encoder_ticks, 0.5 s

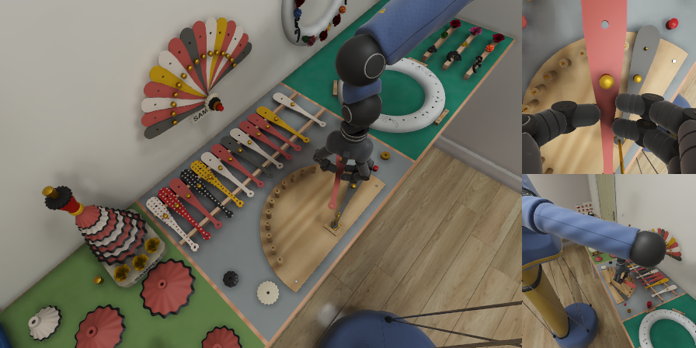R joints 77 48 -113 119 -65 -24 -45, 545 -251 876, 1 -1 -100, -93 -38 -1, 14, tips 0 -21 158, 15 16 160, -15 14 160. Torso joints 915. Base. Camera 377 166 1590, 40 -32 -86, -72 -69 -8
2920,2590,763,3397,1311,1771,1540,14,0,-21,158,15,16,160,-15,14,160,915,0,0,2048

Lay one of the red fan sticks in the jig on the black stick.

2915,2584,759,3407,1312,1763,1579,0,0,-18,157,15,14,159,-15,13,159,915,0,0,2048
